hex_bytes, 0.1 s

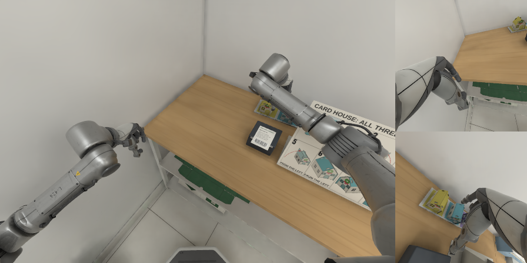R 365 550 622, 20 97 -15, 64 -1 77, 79, tips 8 -14 131, 25 115 134, 7 47 80, -11 43 71. L -205 562 376, 26 97 -1, -4 0 -100, 17, tips 16 -28 123, 17 -74 123, 7 -47 80, -11 -43 72. Base. Head -1 51. Camera 1517, 0 78 62, 100 0 0

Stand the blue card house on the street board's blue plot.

86D72278D8008008003C3800800800800800800800800800800800800800800800800800800D5F800800800800800800800800800800800800800800800800800
